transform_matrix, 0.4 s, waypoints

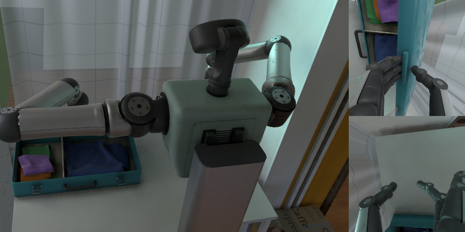R 565 -258 280, 8 -18 -98, -100 -1 -8, 43, tips 0 -31 145, 23 100 131, 0 30 147, -23 101 130. L 458 394 337, 53 0 -85, 85 1 53, 18, tips 0 19 145, 23 -18 147, 0 -18 147, -23 -18 147. Base. Camera -788 444 1320, 75 -29 -59, -26 -96 13
right matrix: -0.003 -0.996 0.084 0.565 -0.984 -0.012 -0.180 -0.258 0.181 -0.083 -0.980 0.280; gripper: 0.043; thumb: 0.000 -0.031 0.145; index: 0.023 0.100 0.131; middle: 0.000 0.030 0.147; ring: -0.023 0.101 0.130
left matrix: -0.011 0.848 0.531 0.458 1.000 0.012 0.001 0.394 -0.006 0.530 -0.848 0.337; gripper: 0.018; thumb: 0.000 0.019 0.145; index: 0.023 -0.018 0.147; middle: 0.000 -0.018 0.147; ring: -0.023 -0.018 0.147
base: 0.000 0.000 0.000

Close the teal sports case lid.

right matrix: -0.003 -0.997 0.083 0.565 -0.983 -0.012 -0.181 -0.258 0.181 -0.082 -0.980 0.279; gripper: 0.044; thumb: 0.000 -0.032 0.145; index: 0.023 0.103 0.129; ring: -0.023 0.102 0.130
left matrix: -0.010 0.843 0.538 0.452 1.000 0.010 0.003 0.394 -0.003 0.538 -0.843 0.330; index: 0.023 -0.017 0.146; middle: 0.000 -0.017 0.147; ring: -0.023 -0.016 0.147
